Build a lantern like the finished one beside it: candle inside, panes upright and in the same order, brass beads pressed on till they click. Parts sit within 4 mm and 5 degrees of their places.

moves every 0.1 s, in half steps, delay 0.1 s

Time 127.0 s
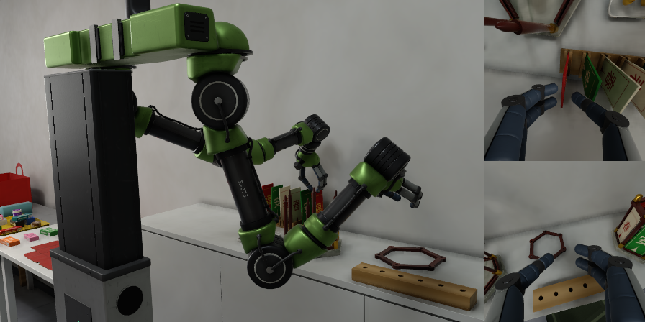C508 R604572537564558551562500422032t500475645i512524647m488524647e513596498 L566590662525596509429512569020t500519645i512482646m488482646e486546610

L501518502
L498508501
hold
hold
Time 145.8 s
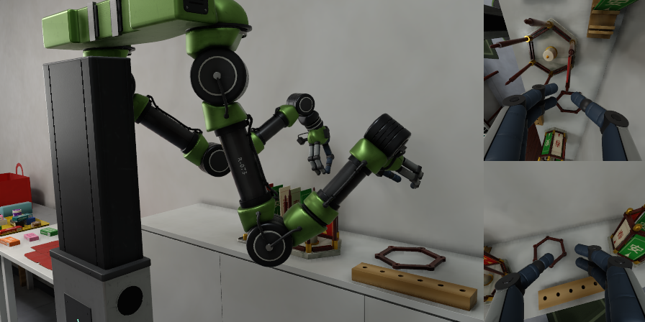C508 R604559537564558551562500422032t500475645i512524647m488524647e513583498 L568566630511597477572508569020t500519645i512482647m488482647e477551602

Lt500517500i500485500m500485500
Lt500520501i500477500m500478500
Lt500525501i500478501m500474500
Lt500527500i500472500m500476500
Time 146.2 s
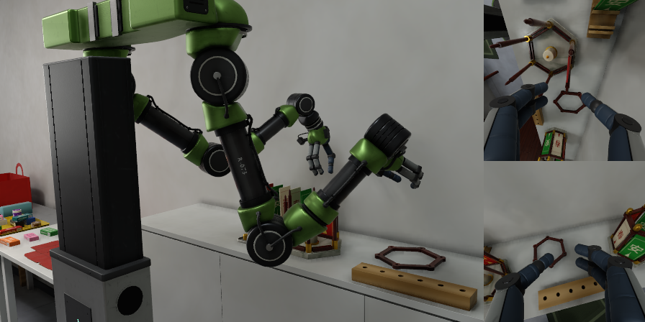C508 R604559537564558551562500422032t500475645i512524647m488524647e513583498 L568567630511597477572508569058t500538646i512463647m488463647e477551602

Lt500529499i500475500m500473500
Lt500520499i500475498m500475499
Lt500511500
L495500507498494501500t500493500i500507499m500509499
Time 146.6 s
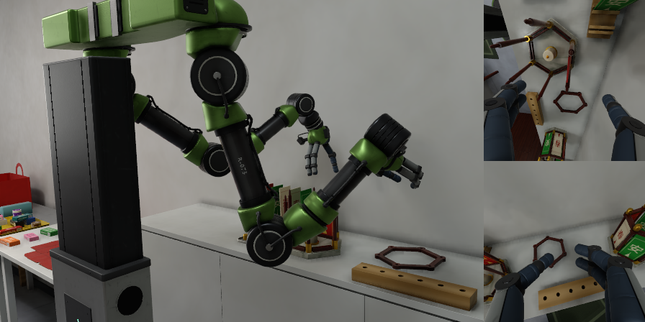C508 R604559537564558551562500422032t500475645i512524647m488524647e513583498 L568566630511597477572508569122t500570646i512431647m488430647e477551602

L486504522497480504500t500489500i500511500m500512500
L476510543494460505500t500491499i500511499m500510499
L465518566491438509500t500491499i500510499m500510499
L454524584488422512500t500490500i500511500m500511500
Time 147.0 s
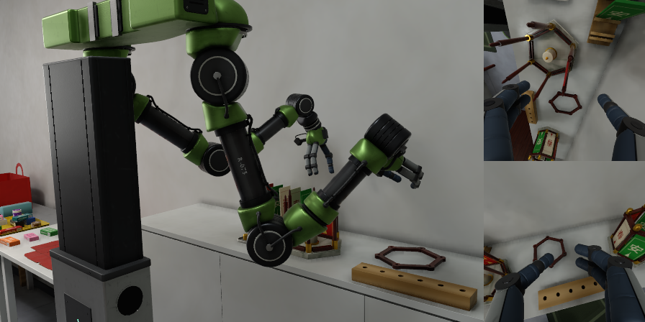C508 R604559537564558551562500422032t500475645i512524647m488524647e513583498 L566568635513596476558512581098t500559646i512443646m488443647e477551604

L450528598490410512500t500489500i500512500m500512500
L447528601492404511500t500489500i500512500m500512500
L445530602495402509500t500489500i500512500m500512500
L444532600497402508500t500489500i500512500m500512500
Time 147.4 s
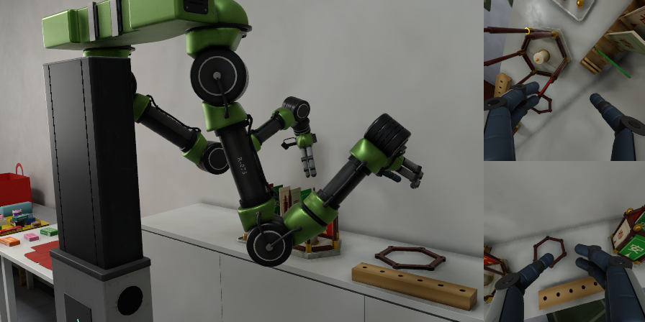C508 R604559537564558551562500422032t500475645i512524647m488524647e513583498 L558573652519596479509520598070t500545646i512458646m488458647e475550609

L446534600501402506500t500489500i500512500m500512500
L448536599506402504500t500488500i500512500m500512500
L451536595512406501500t500488500i500512500m500512500
L454536584515414499500t500487500i500512500m500512500
